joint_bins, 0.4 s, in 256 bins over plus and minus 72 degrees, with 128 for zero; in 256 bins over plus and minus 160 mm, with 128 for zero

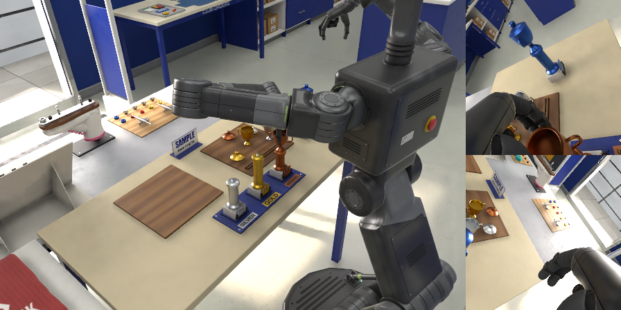R joints 74 57 -39 74 90 -91 -32, 519 -398 376, 1 0 -100, 71 71 0, 69, tips 15 5 124, 23 89 126, 7 88 126, -10 40 66, -21 39 60. L joints 100 44 -118 132 51 -42 52, 336 61 186, 0 0 -100, -58 81 0, 48, tips 15 -13 125, 24 -76 126, 7 -77 126, -10 -41 66, -21 -39 60. Torso joints 392. Base. Camera -517 864 926, 67 -47 -58, -60 -80 -6

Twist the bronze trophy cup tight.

128 128 128 128 128 128 128 184 128 128 128 128 128 128 128 128 128 128 128 128 128 128 128 132 128 123 125 138 138 111 82 130 105 120 127 139 125 127 139 123 128 128 125 129 128 125 128 128 128 128
